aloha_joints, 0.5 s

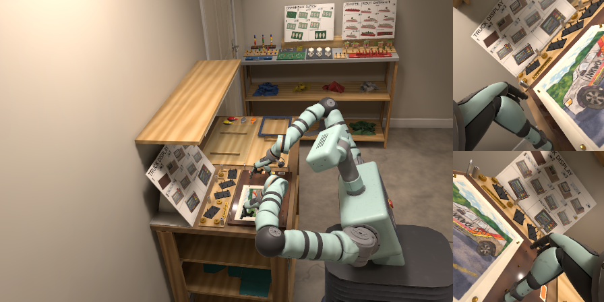R joints -4 133 38 127 104 -63 90, 512 -230 56, 3 -1 -100, 100 -1 3, 61, tips 13 -11 103, 13 89 104, 5 37 62. L joints 126 56 -78 123 107 -106 129, 514 41 55, 2 -1 -100, -100 1 -2, 59, tips 13 10 103, 13 -85 105, 5 -37 62. Torso joints 86. Base. Camera 285 1158 1085, 22 -82 -53, -97 -20 -10
[2.198, 0.973, -1.362, 2.140, 1.864, -1.854, 2.260, 0.73, 0.013, 0.010, 0.103, 0.013, -0.085, 0.105, 0.005, -0.037, 0.062, -0.063, 2.326, 0.668, 2.214, 1.807, -1.108, 1.568, 0.76, 0.013, -0.011, 0.103, 0.013, 0.089, 0.104, 0.005, 0.037, 0.062, 0.086, 0.000, 0.000, 0.000]

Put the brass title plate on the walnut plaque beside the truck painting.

[2.198, 0.973, -1.362, 2.140, 1.864, -1.855, 2.260, 0.73, 0.012, 0.011, 0.103, 0.013, -0.089, 0.104, 0.005, -0.037, 0.062, 0.052, 2.300, 0.682, 2.197, 1.982, -1.217, 1.512, 0.75, 0.013, -0.011, 0.103, 0.013, 0.088, 0.104, 0.005, 0.037, 0.062, 0.086, 0.000, 0.000, 0.000]
